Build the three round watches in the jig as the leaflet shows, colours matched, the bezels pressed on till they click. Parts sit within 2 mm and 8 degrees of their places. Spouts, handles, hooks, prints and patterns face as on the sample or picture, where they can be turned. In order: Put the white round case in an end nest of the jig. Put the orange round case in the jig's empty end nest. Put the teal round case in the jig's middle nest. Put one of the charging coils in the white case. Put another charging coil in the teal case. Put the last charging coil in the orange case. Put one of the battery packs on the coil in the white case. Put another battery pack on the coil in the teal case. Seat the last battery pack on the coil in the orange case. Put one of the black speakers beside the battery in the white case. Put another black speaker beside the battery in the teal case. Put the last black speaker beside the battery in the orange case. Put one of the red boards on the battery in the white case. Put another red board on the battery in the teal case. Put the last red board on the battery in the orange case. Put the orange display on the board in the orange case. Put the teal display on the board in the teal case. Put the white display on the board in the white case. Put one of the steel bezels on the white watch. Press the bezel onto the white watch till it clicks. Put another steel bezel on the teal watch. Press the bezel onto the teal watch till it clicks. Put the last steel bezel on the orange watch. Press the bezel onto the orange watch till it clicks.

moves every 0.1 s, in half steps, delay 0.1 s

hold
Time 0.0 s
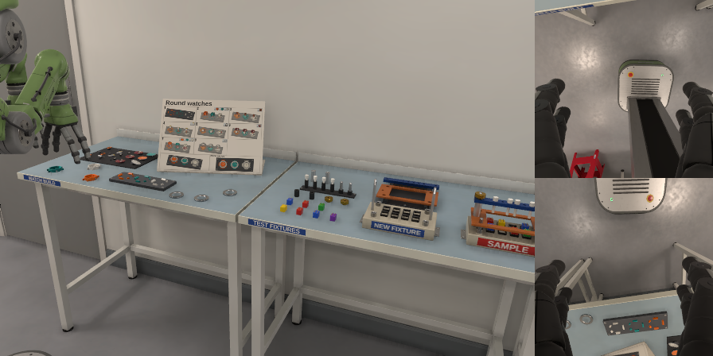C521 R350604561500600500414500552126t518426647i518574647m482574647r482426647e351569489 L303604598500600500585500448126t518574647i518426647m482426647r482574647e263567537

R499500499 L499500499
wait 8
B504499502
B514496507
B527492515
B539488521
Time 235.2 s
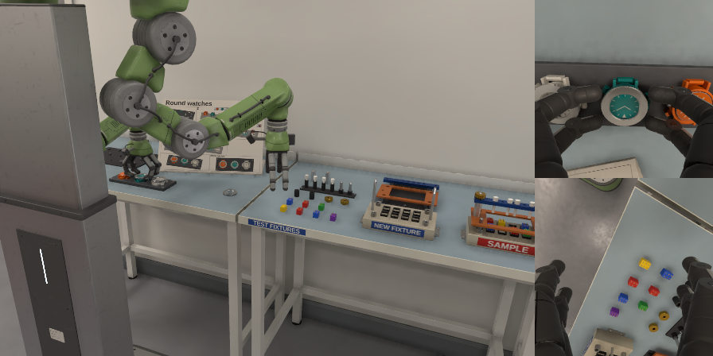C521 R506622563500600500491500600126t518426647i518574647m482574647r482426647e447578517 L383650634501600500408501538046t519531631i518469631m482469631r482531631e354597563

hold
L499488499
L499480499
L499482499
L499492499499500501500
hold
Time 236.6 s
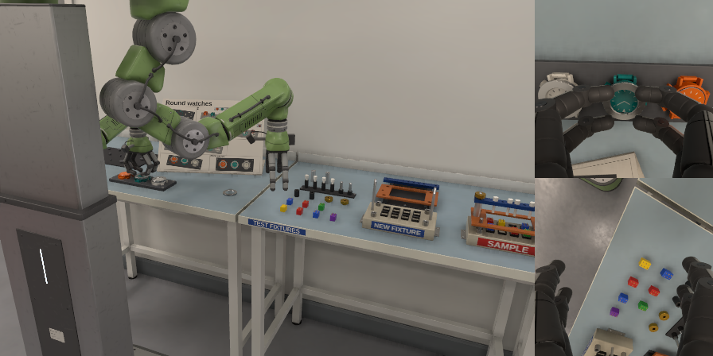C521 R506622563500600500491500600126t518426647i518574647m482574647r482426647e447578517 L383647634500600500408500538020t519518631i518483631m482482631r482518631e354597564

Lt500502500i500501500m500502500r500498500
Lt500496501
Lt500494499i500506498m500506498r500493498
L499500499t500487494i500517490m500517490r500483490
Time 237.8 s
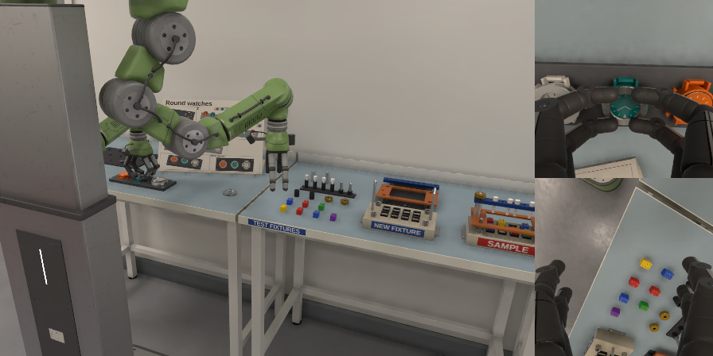C521 R506621562500600500491500600126t518426647i518574647m482574647r482426647e447578517 L383650634500600501408500538011t519514628i518487628m482487628r482513628e354597564

L496512496t500504505i500494505r500506505
L497498497i500493505m500494505
L499486499t499505505i500493505m500494505r500506505
L497478500m500495503r500505503
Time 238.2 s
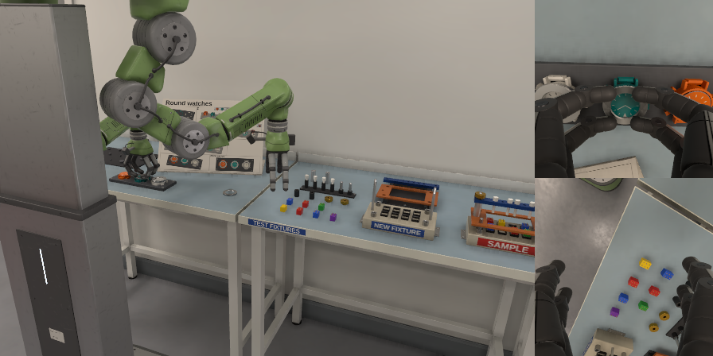C521 R506622563500600500491500600126t518426647i518574647m482574647r482426647e447578517 L383648634500600499408500538019t518517632i518482632m482483632r482518632e354597564

L497480500t500501501i500499500m500498501r500502501
Lt500498498i500503498m500502498r500498498
Lm500503498r500497498
Lt500498498i500503498r500497498
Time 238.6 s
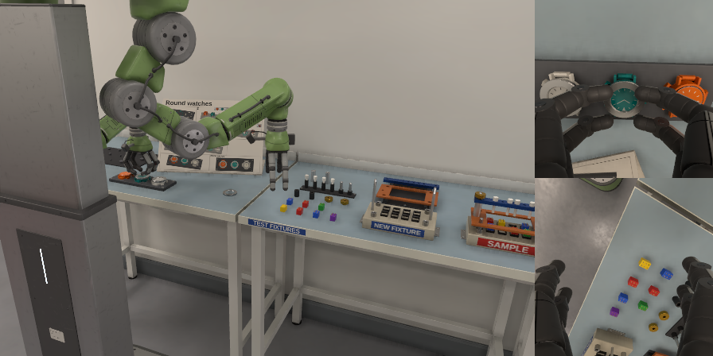C521 R506621563500600500491500600126t518426647i518574647m482574647r482426647e447578517 L383646634500600500408500538020t518518632i518482632m482482632r482518632e354597564

L501496499t500503499i500498499m500498499r500502499
L514482494t500509499i500492499m500492499r500508499
L532470489t500514500i500486500m500486500r500514500
L563474479
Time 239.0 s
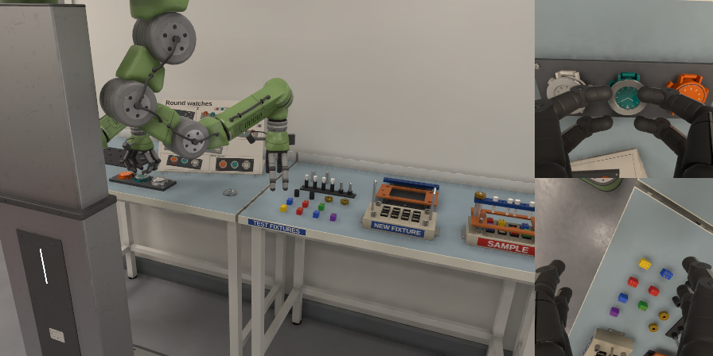C521 R506622563500600500491500600126t518426647i518574647m482574647r482426647e447578517 L385644634500600500408500538028t518523631i518479630m482479630r482521630e354596564

L589490471m500493500
L603498468
L609500467
L608500466
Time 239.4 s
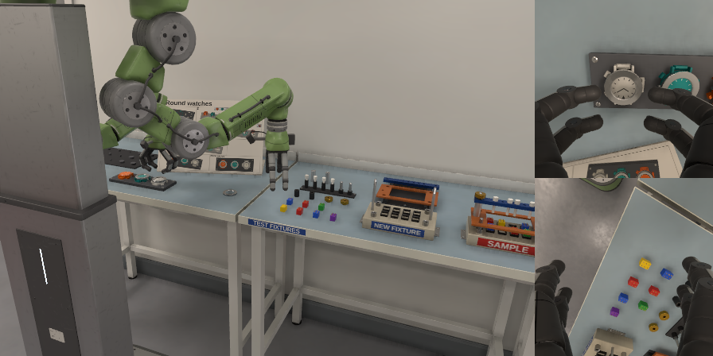C521 R506622563500600500491500600126t518426647i518574647m482574647r482426647e447578517 L404642628499600500408499538046t518531631i518469631m482469631r482531631e359595567

L605500466
L606498468
L608498466
L608498466501500499500
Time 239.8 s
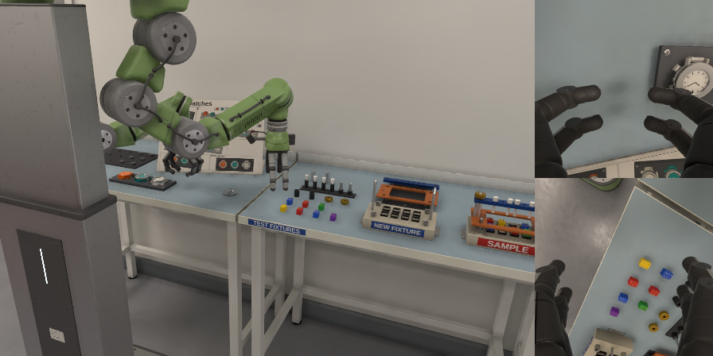C521 R506622563500600500491500600126t518426647i518574647m482574647r482426647e447578517 L427642622499600500408499538046t518531631i518469631m482469631r482531631e370593570

L605498466
L606498468
L605498469
L603500468
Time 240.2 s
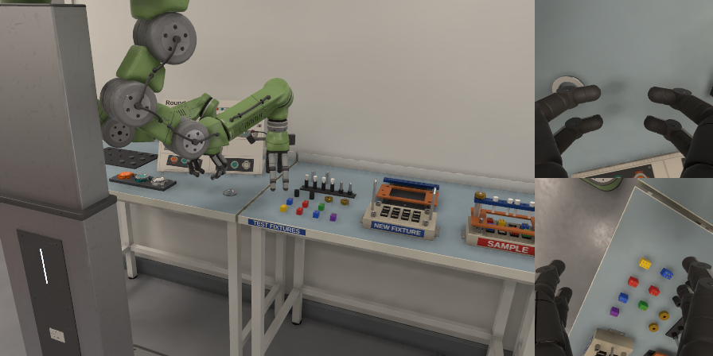C521 R506622563500600500491500600126t518426647i518574647m482574647r482426647e447578517 L449642615499600500408499538046t518531631i518469631m482469631r482531631e384588573

L596506469
L564522480
L528536490
L506528497
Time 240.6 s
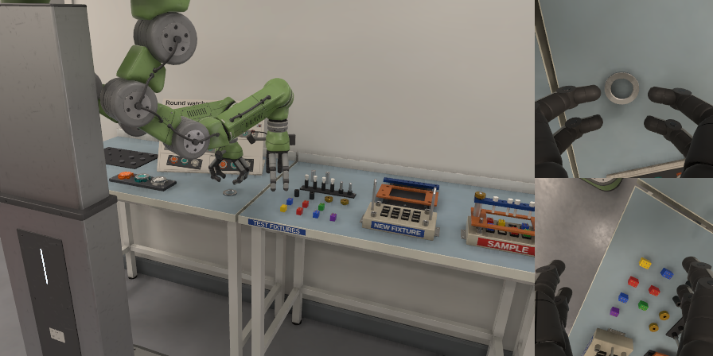C521 R506622563500600500491500600126t518426647i518574647m482574647r482426647e447578517 L466645610498600500408499538046t518531631i518469631m482469631r482531631e398580575

L499510499
hold
hold
L497512500
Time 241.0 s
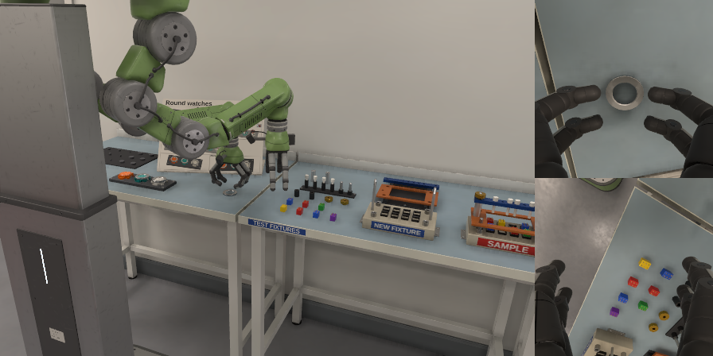C521 R506622563500600500491500600126t518426647i518574647m482574647r482426647e447578517 L467648610500600500408500538046t518531631i518469631m482469631r482531631e399580575

L496526499500498497500
L493528499
L496522499
L497518500
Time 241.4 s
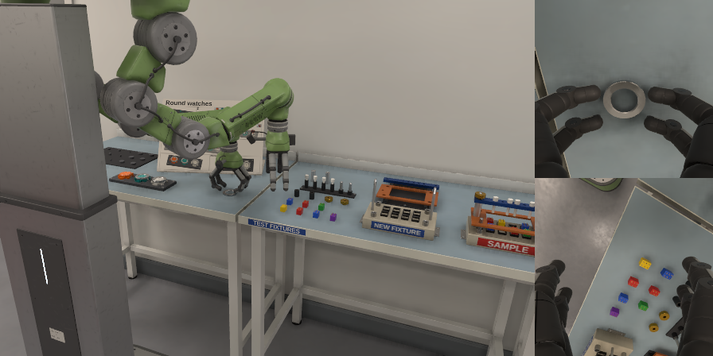C521 R506622563500600500491500600126t518426647i518574647m482574647r482426647e447578517 L467653610501600500407501537046t518531631i518469631m482469631r482531631e398580575

L497516500
hold
L497502497
hold
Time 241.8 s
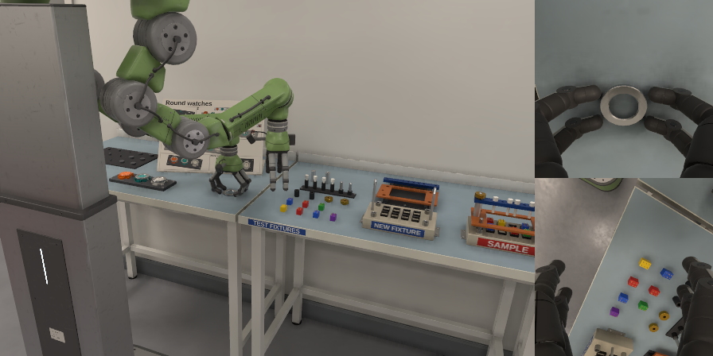C521 R506622563500600500491500600126t518426647i518574647m482574647r482426647e447578517 L467655610501600500407501537046t518531631i518469631m482469631r482531631e398580575

hold
L497498500t500499500i500503500m500503500r500497500
Lt500493500i500505500m500505500r500495500
Lt500490500i500505500m500505500r500495500
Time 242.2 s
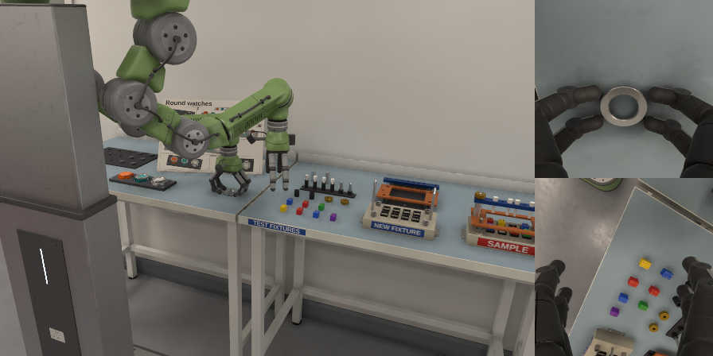C521 R506622563500600500491500600126t518426647i518574647m482574647r482426647e447578517 L466656610501600500407501537042t518529631i518471631m482471631r482529631e398580575

Lt500495500i500505500m500505500r500495500
Lt501500500i500505500m500502500r500495500
Lt500502499i500502499m500502499r500498499
Lt500498497i500506497m500507497r500494497
Lt500496497i500509496m500509496r500491496
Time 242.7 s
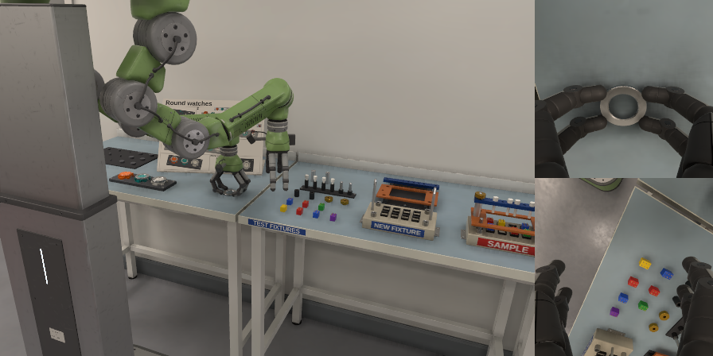C521 R506622563500600500491500600126t518426647i518574647m482574647r482426647e447578517 L467655610501600500407501537034t518525631i518475631m482474631r482525631e398580575

Lt500496498
hold
hold
hold
L497470500
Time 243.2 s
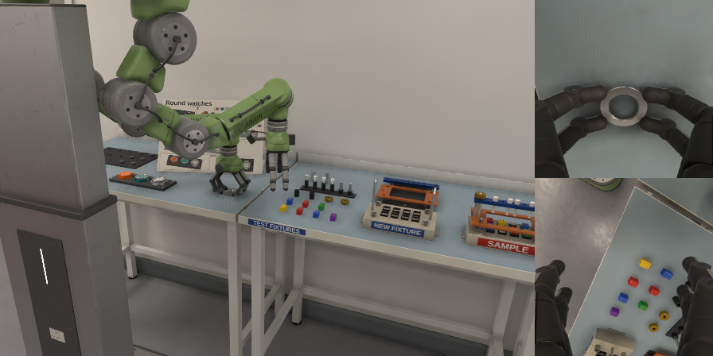C521 R506622563500600500491500600126t518426647i518574647m482574647r482426647e447578517 L466655610501600500407501537034t518525630i518475630m482474630r482525630e398580575

L490442502
L464430510500500500500m500509496r500490496
L433440520t500495498i500510495m500511495r500489495
L409462528t500494498i500512495m500512495r500488495
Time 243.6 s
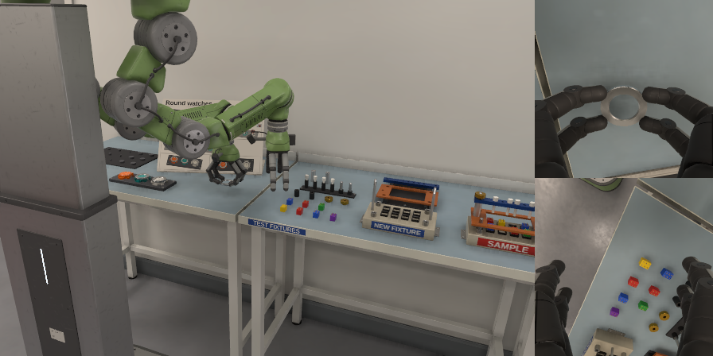C521 R506622563500600500491500600126t518426647i518574647m482574647r482426647e447578517 L462645612501600500407501538034t518525630i518475630m482474630r482525630e395582574

L394484532m500513495r500487495
L388498533
L388500536t500493497r500487494
L388500536500500503500
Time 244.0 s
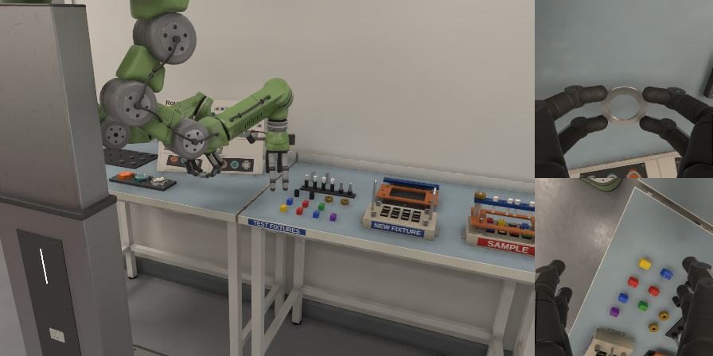C521 R506622563500600500491500600126t518426647i518574647m482574647r482426647e447578517 L441641618501600500407501538034t518526630i518476630m482475630r482526631e381590573

L388500536
L390500534
L390500534
L388500536
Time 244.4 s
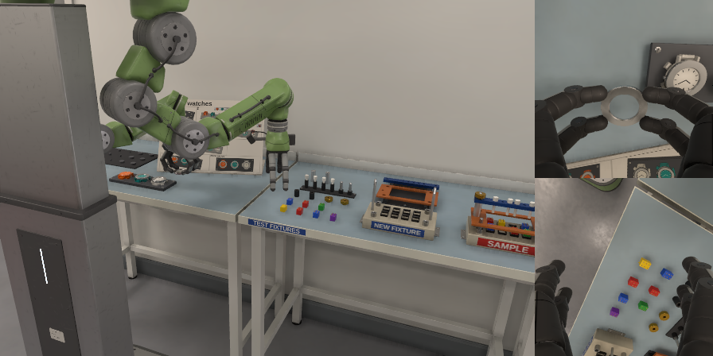C521 R506622563500600500491500600126t518426647i518574647m482574647r482426647e447578517 L415641626501600500407501538034t518526630i518476630m482475630r482526631e365594569

L388498536
L388498536
L390500534
L390500534
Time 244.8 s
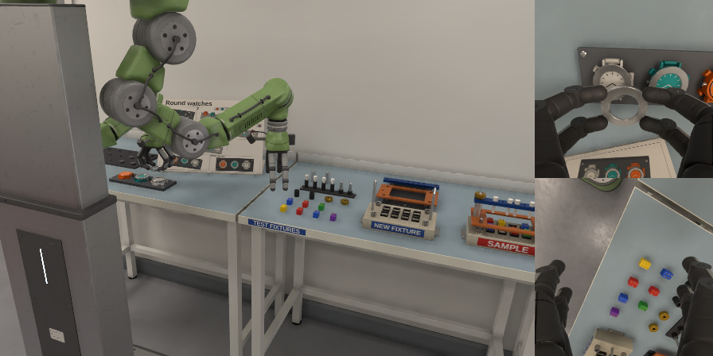C521 R506622563500600500491500600126t518426647i518574647m482574647r482426647e447578517 L392641634501600500407501538034t518526630i518476630m482475630r482526631e357595567

L390500534
L391500535501500501500
L398506531
L429524521
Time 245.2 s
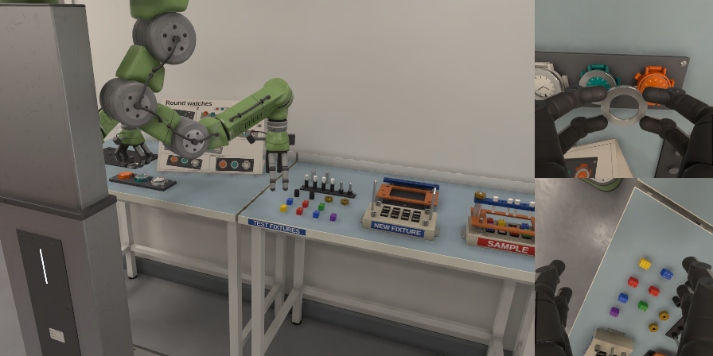C521 R506622563500600500491500600126t518426647i518574647m482574647r482426647e447578517 L370642640501600500407501538034t518526630i518476630m482475630r482526631e352595567

L464536510
L487528502
hold
Lt500496498i500507497m500508497r500490495
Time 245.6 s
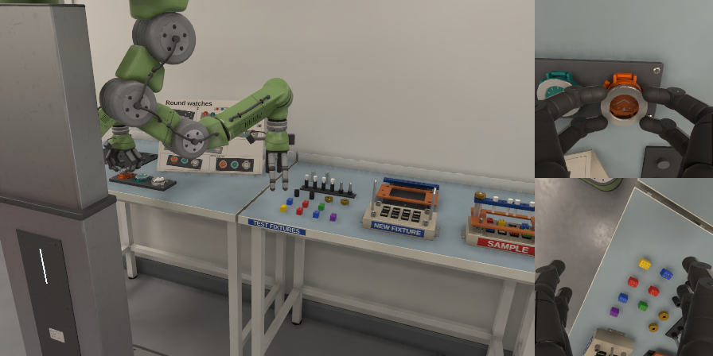C521 R506622563500600500491500600126t518426647i518574647m482574647r482426647e447578517 L365647642501600500407500538034t518526630i518476630m482475630r482526631e351596567

hold
L499500499
L500510497501500501500
L500520497503500503500
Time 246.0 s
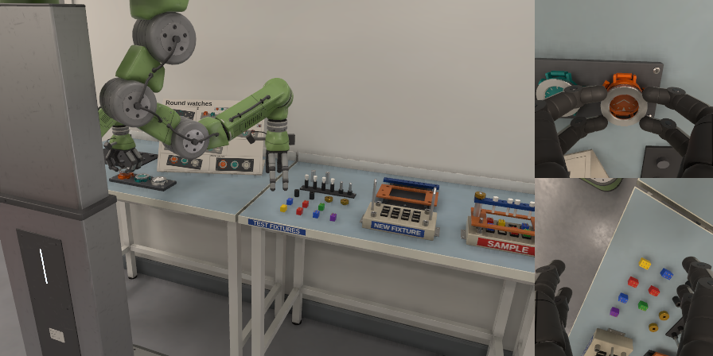C521 R506622563500600500491500600126t518426647i518574647m482574647r482426647e447578517 L365647642500600501407500538034t518526630i518476630m482475630r482526631e351596567

L500516497
hold
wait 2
Lt500498499i500504499m500504499r500495498
Lt500501500i500501500m500501500r500499500
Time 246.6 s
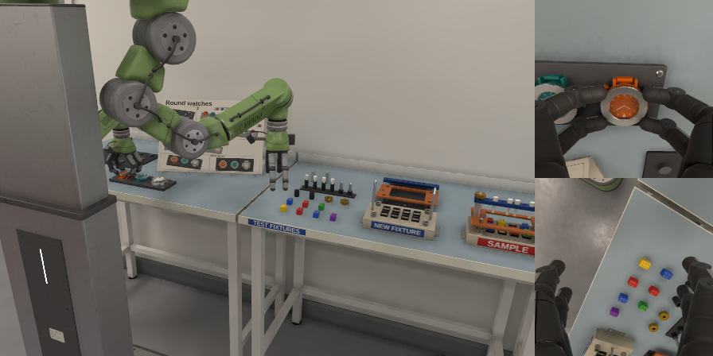C521 R506622563500600500491500600126t518426647i518574647m482574647r482426647e447578517 L365650642499600502407498538034t518526630i518476630m482475630r482526631e351597566

Li500499500m500499500r500501500
Lt500502500i500498500m500498500r500502500
Lt500503500i500497500m500497500r500503500
Lt500504500i500495500m500496500r500504500
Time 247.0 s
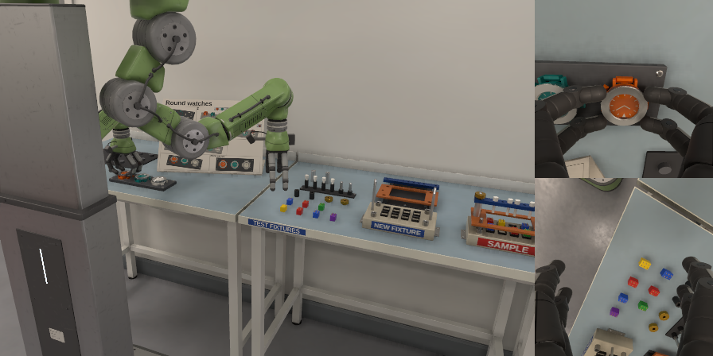C521 R506622563500600500491500600126t518426647i518574647m482574647r482426647e447578517 L365650642499600502407498538037t518528630i518474630m482473631r482527631e351597566

Lm500496500
Li500497500
hold
Li500499500
Lt500500501
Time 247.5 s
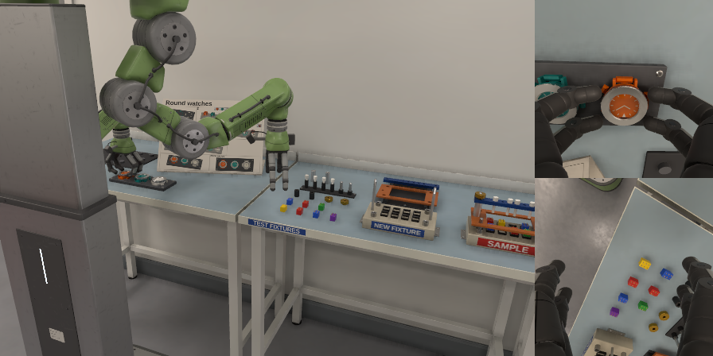C521 R506622563500600500491500600126t518426647i518574647m482574647r482426647e447578517 L365650642499600502407498538045t518531631i518470631m482469631r482530631e351597566

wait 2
L499488499499500499500
L500480497497500497500
L499482499
hold
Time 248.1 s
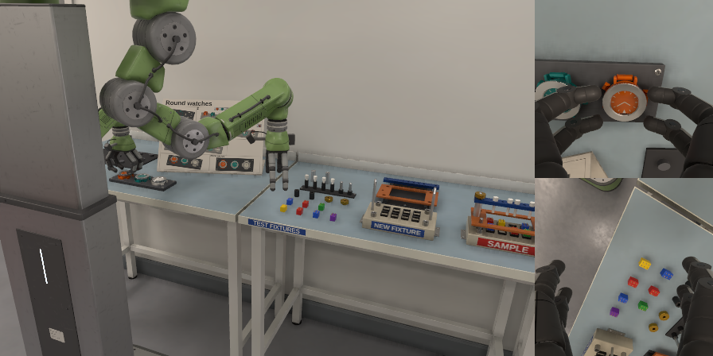C521 R506622563500600500491500600126t518426647i518574647m482574647r482426647e447578517 L365647641500600501407500538045t518531631i518469631m482469631r482530631e351596566

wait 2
Lt500493500i500506500m500506500r500494500
Lt500488500i500511500m500511500r500489500
Lt500488500i500512500m500512500r500488500
Lt500492500i500507500m500507500r500495500
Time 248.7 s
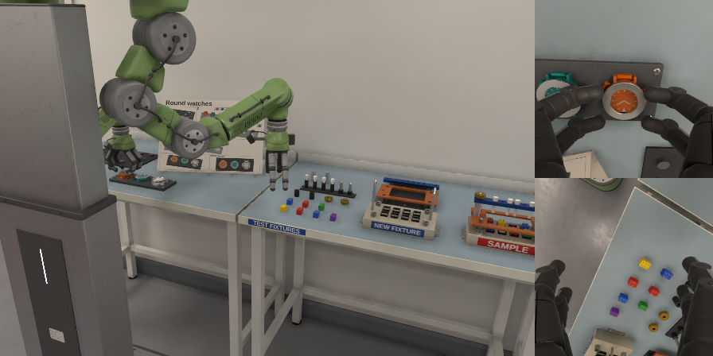C521 R506622563500600500491500600126t518426647i518574647m482574647r482426647e447578517 L365647642500600500407500538034t518524631i518474631m482474631r482526631e351596566

Li500505500m500505500r500495500
Lt500505498i500504498m500504498r500495498
Lt500497495i500516492m500516492r500483492
Lt500499500i500501500m500502500r500499500
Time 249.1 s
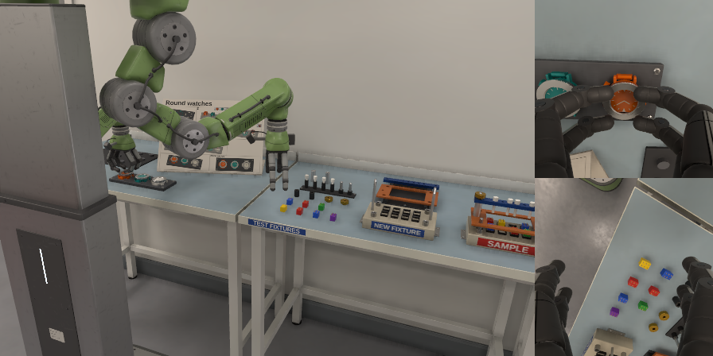C521 R506622563500600500491500600126t518426647i518574647m482574647r482426647e447578517 L365647642500600500407500538019t518519630i518484629m482484630r482516630e351596566

Lt500494499i500506498m500506498r500494498
Lt500500503i500494504m500494504r500507504
L500504497
L500512497i500495503
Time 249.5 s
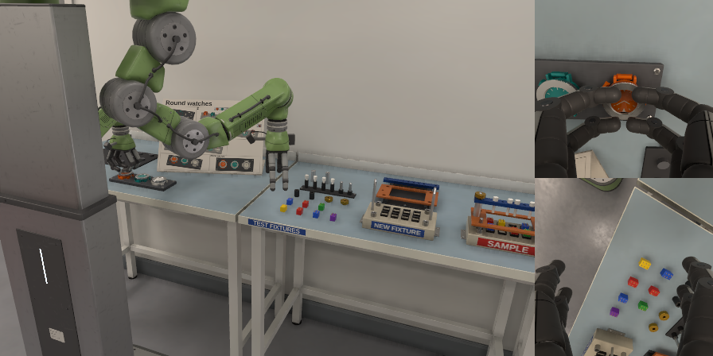C521 R506622563500600500491500600126t518426647i518574647m482574647r482426647e447578517 L365647642500600500407500538009t518515629i518489628m482489628r482511628e351596566

L498518496
L498520496
L498522496m500499500
L498530496497500500500m500499501
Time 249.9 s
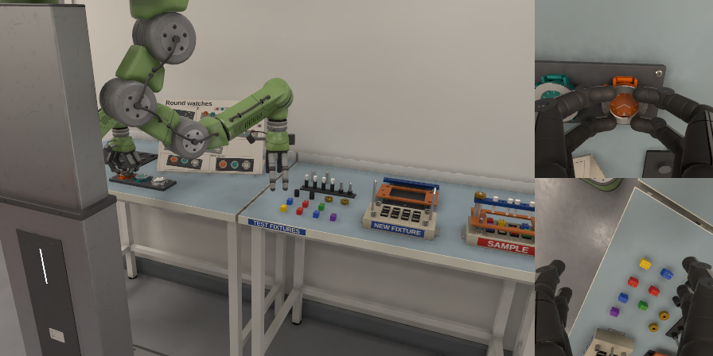C521 R506621562500600500491500600126t518426647i518574647m482574647r482426647e447578517 L365649641500600501407500538015t518516630i518485630m482485630r482515630e351597566

L497532494i500499501
L497532494i500499502m500499502r500501502
L498522496i500499502
L498506496t500498501i500503500m500503500r500497500
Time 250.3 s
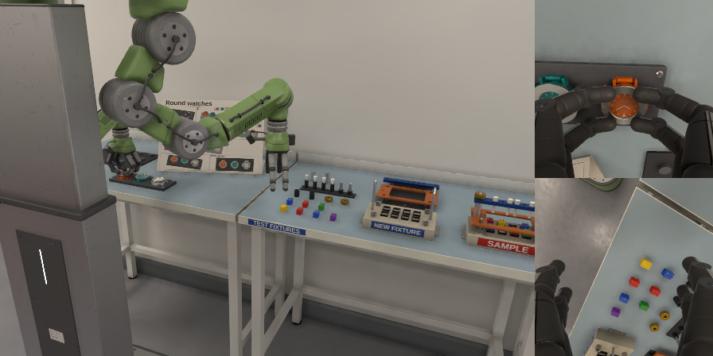C521 R506622562500600500491500600126t518426647i518574647m482574647r482426647e447578517 L365649641500600501407500538015t518516629i518484629m482485629r482515629e351597566

L499492499t500495499i500507498m500507498r500493498
L499482499t500494498i500509496m500509496r500491496
L499476499i500505498m500505498r500495498
L498484496t500504502i500494503m500494503r500506503
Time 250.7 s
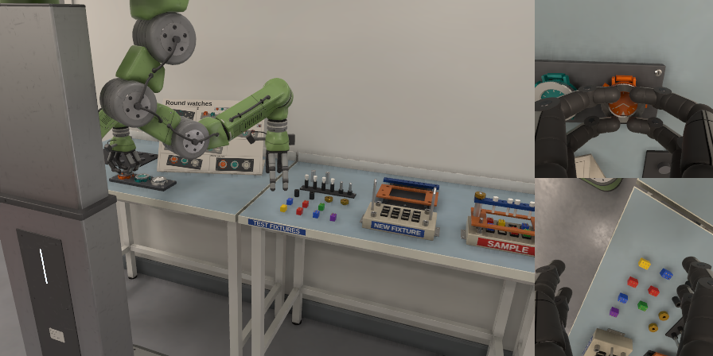C521 R506622563500600500491500600126t518426647i518574647m482574647r482426647e447578517 L365647642500600500407500538004t518511628i518491627m482492627r482509627e351596567

hold
hold
L500500500
hold
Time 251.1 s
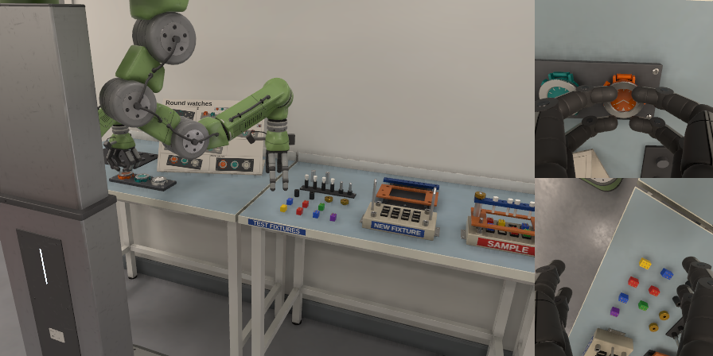C521 R506621563500600500491500600126t518426647i518574647m482574647r482426647e447578517 L365646641500600500407500538014t518515630i518485630m482485630r482515630e351596567

L499488499t500504500i500496500m500496500r500504500
L499466499t500510501i500490500m500490500r500510500
L497444494t500514500i500486500m500485500r500515500
L498428487t500515504i500483506m500483506r500517506
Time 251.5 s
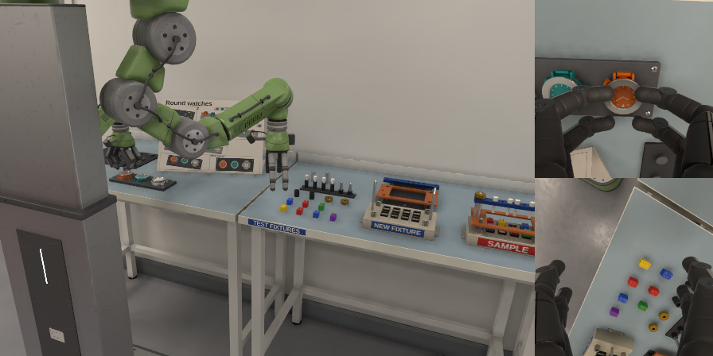C521 R506622563500600500491500600126t518426647i518574647m482574647r482426647e447578517 L365642642500600500407500538028t518522631i518479630m482479630r482521631e351595567

L496424478t500513508i500486508m500486508r500514508
L493428466
L491438459
L491454462
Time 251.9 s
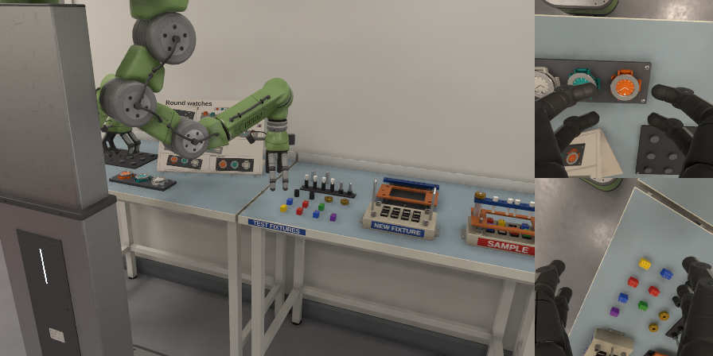C521 R506622563500600500491500600126t518426647i518574647m482574647r482426647e447578517 L364628637500600500407500538058t518537638i518463638m482463638r482537638e351591566

L495472470
L497488486
L498498496
hold
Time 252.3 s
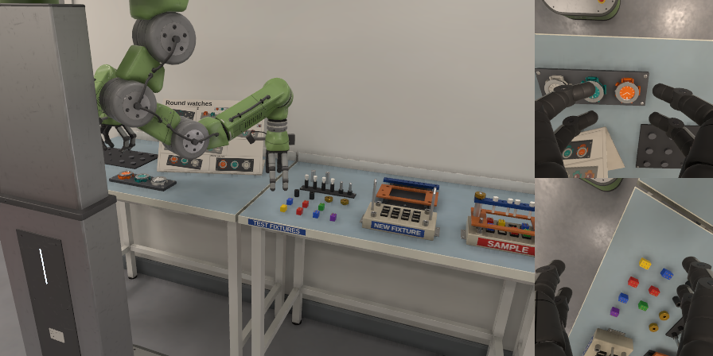C521 R506622563500600500491500600126t518426647i518574647m482574647r482426647e447578517 L363621632500600500407500538060t518538639i518462638m482462638r482538638e350587561

hold
hold
hold
L498498496
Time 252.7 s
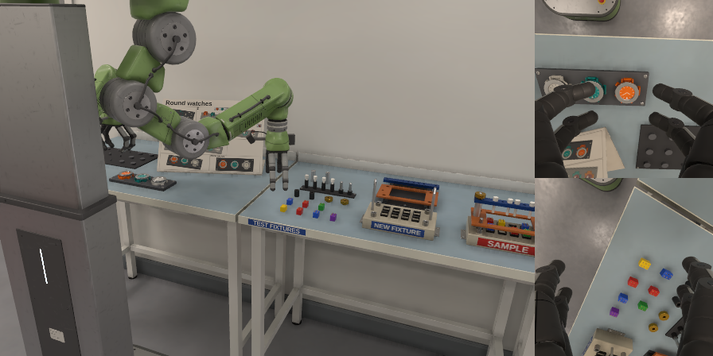C521 R506622563500600500491500600126t518426647i518574647m482574647r482426647e447578517 L363621632500600500407500538060t518538639i518462638m482462638r482538638e350586561

hold
L500500497
hold
hold
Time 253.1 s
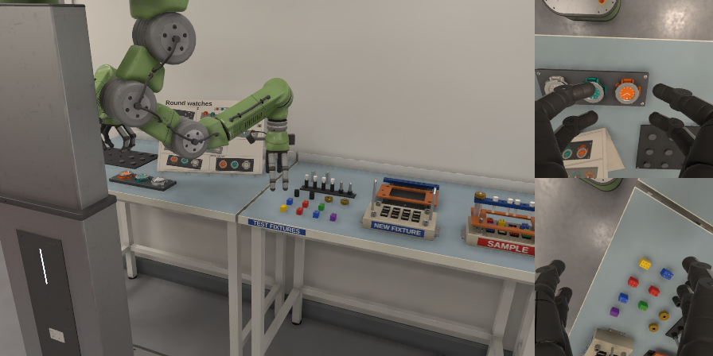C521 R506622563500600500491500600126t518426647i518574647m482574647r482426647e447578517 L363621631500600500407500538060t518538639i518462638m482462638r482538638e350586561

hold
hold
hold
hold
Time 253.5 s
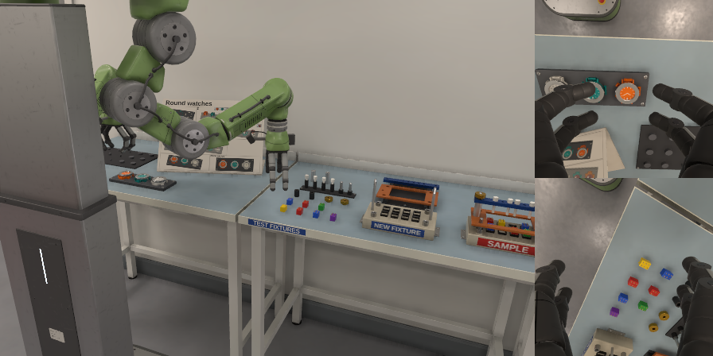C521 R506622563500600500491500600126t518426647i518574647m482574647r482426647e447578517 L363621631500600500407500538060t518538639i518462638m482462638r482538638e350586561

hold
hold
hold
hold
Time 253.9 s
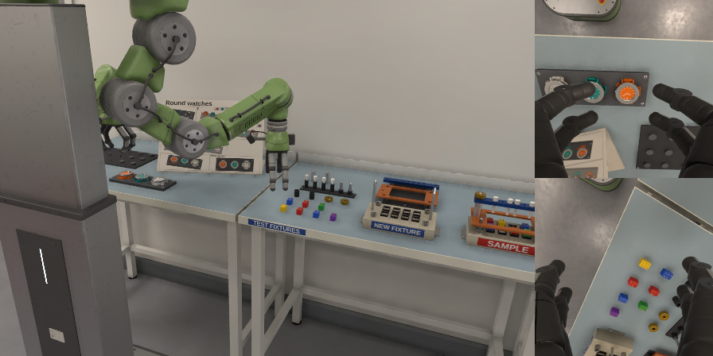C521 R506622563500600500491500600126t518426647i518574647m482574647r482426647e447578517 L363621631500600500407500538060t518538639i518462638m482462638r482538638e350586561

done
